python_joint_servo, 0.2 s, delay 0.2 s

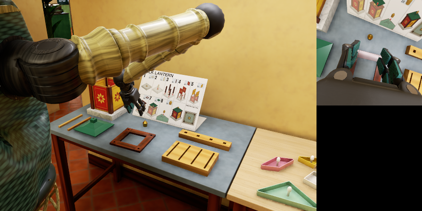R joints 106 45 45 118 50 59 106, 721 -239 146, 47 -13 -88, -28 -96 0, 59. Torso joints 776. Base. Camera -474 -565 718, 90 16 -41, 17 -98 0
arm.servo_j([1.846, 0.778, 0.793, 2.063, 0.868, 1.028, 1.854])
arm.gripper.move(0.059)
torso.move(0.776)
base.move(0.000, 0.000, 0.000)

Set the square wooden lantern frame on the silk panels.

arm.servo_j([1.803, 0.885, 0.725, 2.141, 0.702, 1.020, 1.893])
arm.gripper.move(0.062)
